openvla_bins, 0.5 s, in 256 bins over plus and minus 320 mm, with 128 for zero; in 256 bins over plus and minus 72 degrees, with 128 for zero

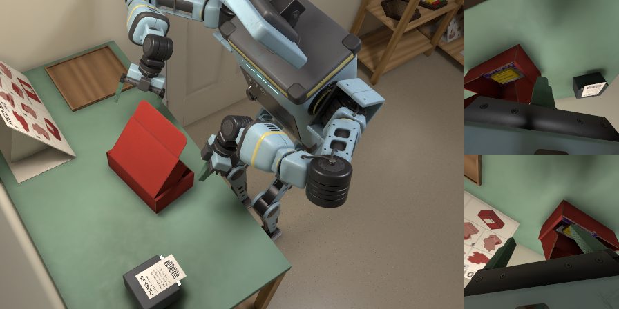R -306 -158 1475, -42 77 49, 91 32 28, 110. L -88 64 1369, -49 65 58, 16 72 -67, 0. Base. Camera 2128, 11 -57 -81

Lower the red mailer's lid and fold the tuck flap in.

121 130 112 153 97 100 255 114 148 116 140 162 164 0 128 128 128
